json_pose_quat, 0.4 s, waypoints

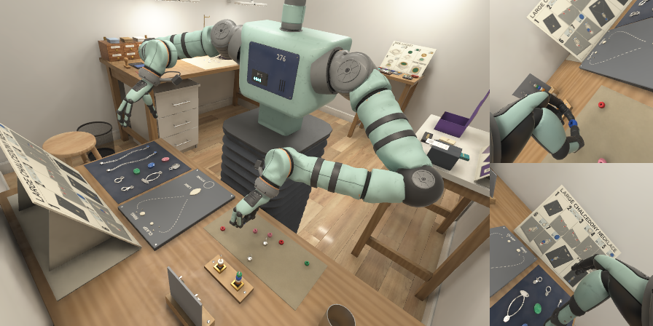R 414 -217 219, 0 0 -100, 100 0 0, 81, tips 13 -10 103, 18 89 104, 3 90 105. L 360 191 55, 0 0 -100, -100 10 0, 3, tips 14 -27 90, 16 -48 92, 6 -37 56. Base. Camera 727 472 582, -63 -52 -57, -69 72 10
{"right": {"position": [0.414, -0.217, 0.219], "rotation": [0.001, -0.707, -0.707, 0.001], "gripper": 0.081, "thumb": [0.013, -0.010, 0.103], "index": [0.018, 0.089, 0.104], "middle": [0.003, 0.090, 0.105]}, "left": {"position": [0.360, 0.191, 0.055], "rotation": [0.002, 0.671, -0.742, 0.000], "gripper": 0.003, "thumb": [0.014, -0.027, 0.090], "index": [0.016, -0.048, 0.092], "middle": [0.006, -0.037, 0.056]}, "base": [0.000, 0.000, 0.000]}

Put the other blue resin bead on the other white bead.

{"left": {"position": [0.455, 0.221, 0.074], "rotation": [-0.002, 0.706, -0.709, -0.002], "gripper": 0.000, "thumb": [0.015, -0.031, 0.089], "index": [0.016, -0.044, 0.090], "middle": [0.006, -0.038, 0.054]}}
